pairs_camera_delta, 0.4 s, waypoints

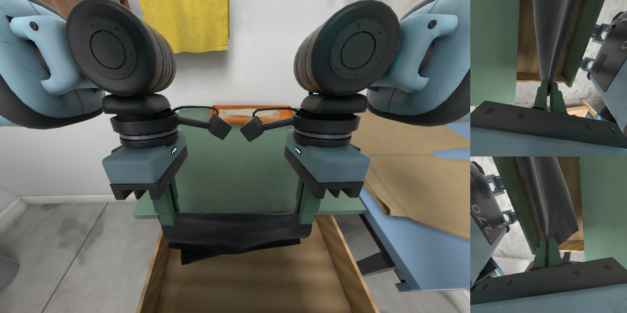R 109 89 246, 3 91 41, -2 -41 91, 4. L -102 89 246, 0 91 42, 0 42 -91, 8. Base. Head 0 45. Camera 1153, 0 -71 -71

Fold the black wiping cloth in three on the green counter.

R: position x=+1 y=+52 z=-23 rotation rx=-6.0 ry=+0.0 rz=+0.0 grip=-4 | L: position x=-2 y=+53 z=-24 rotation rx=-6.4 ry=+0.0 rz=+0.0 grip=-3 | base forward=+0 left=+0 turn_left=+0.0 | head pan=-0.1 tilt=-0.2
